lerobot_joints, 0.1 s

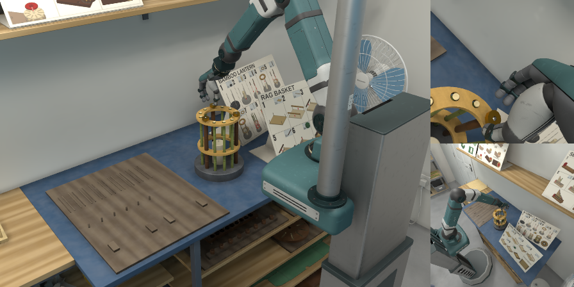R joints 6 27 108 8 -7, 632 -48 1113, -1 -8 -100, 100 0 -1, 42, tips 15 18 124, 22 76 126, 4 74 126. Torso joints 778. Base. Camera -541 906 1764, 67 -56 -48, -65 -76 -2
{"j1.pos": 5.9, "j2.pos": 26.7, "j3.pos": 108.5, "j4.pos": 8.0, "j5.pos": -7.2, "grip.pos": 44, "thumb_x.pos": 14.6, "thumb_y.pos": 17.6, "thumb_z.pos": 123.5, "index_x.pos": 21.8, "index_y.pos": 75.6, "index_z.pos": 126.1, "middle_x.pos": 3.8, "middle_y.pos": 74.3, "middle_z.pos": 125.5, "t1.pos": 777.8, "forward.pos": 0.0, "left.pos": 0.0, "turn_left.pos": 0.0}

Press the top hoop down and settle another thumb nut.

{"j1.pos": 6.0, "j2.pos": 26.4, "j3.pos": 109.1, "j4.pos": 7.8, "j5.pos": -7.2, "grip.pos": 43, "thumb_x.pos": 14.9, "thumb_y.pos": 17.8, "thumb_z.pos": 123.5, "index_x.pos": 20.9, "index_y.pos": 74.6, "index_z.pos": 126.2, "middle_x.pos": 3.7, "middle_y.pos": 73.9, "middle_z.pos": 125.2, "t1.pos": 777.8, "forward.pos": -0.1, "left.pos": 0.0, "turn_left.pos": 0.0}
